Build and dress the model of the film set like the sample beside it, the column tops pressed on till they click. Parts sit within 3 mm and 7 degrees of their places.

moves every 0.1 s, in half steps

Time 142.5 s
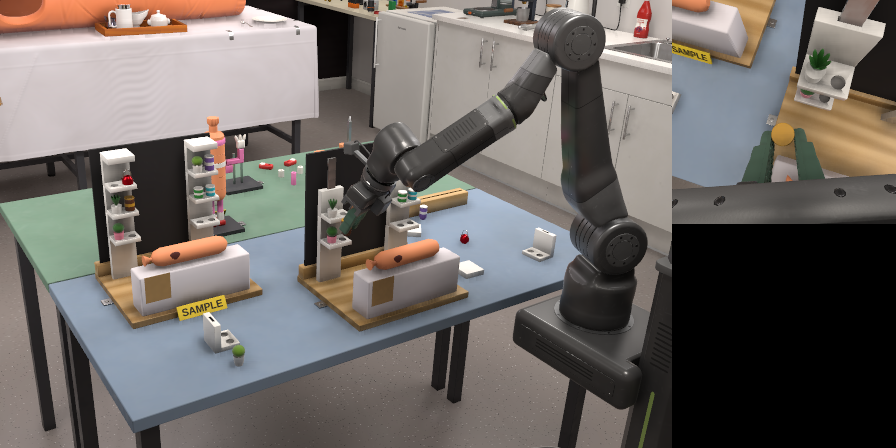C523 R511662625461587529556497583020e608557608

R520470552498464504500
R503472563499466502500
R488472569499466502500
R479480564502470501500
R479488552502478501500
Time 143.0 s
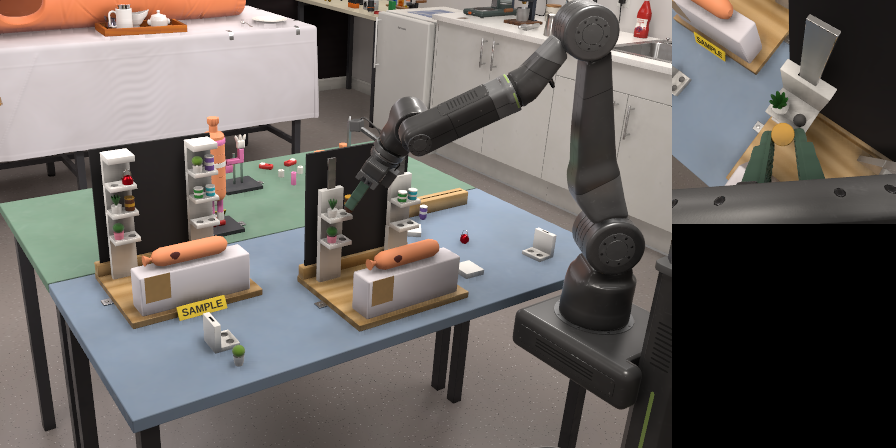C523 R510655641452586514527500596020e615555615

R487506532502486501500
R496518516
R500516504
hold
hold
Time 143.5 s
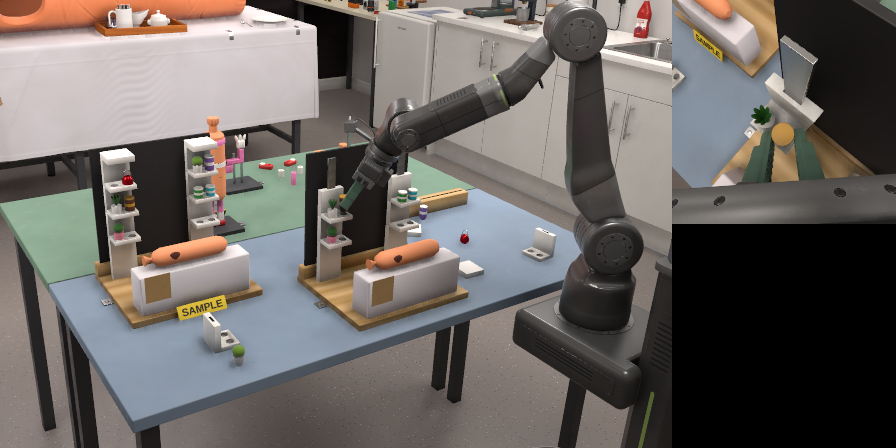C523 R508658645451586512521499598020e611556617

hold
hold
hold
R502500501
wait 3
R504500502
R503504504498498499500
R501506503
